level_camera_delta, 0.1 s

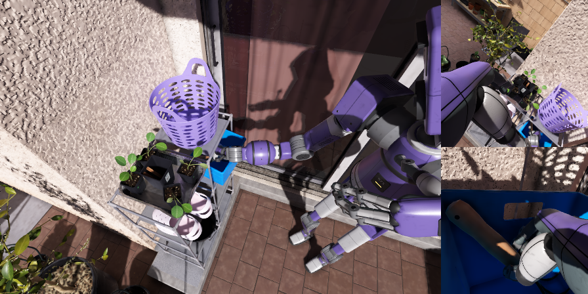R -113 1009 674, -45 89 -3, -36 -14 92, 17, tips 15 31 124, 21 62 125, 4 64 125, -13 62 121. L 232 345 186, -23 48 85, 91 -19 36, 96, tips 15 12 123, 21 -106 124, 4 -106 125, -13 -107 122. Camera 1826, -4 80 59, 100 5 0

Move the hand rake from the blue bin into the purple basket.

R503493499498500501485t502518494i499490497m501496498r501497500 L500500500
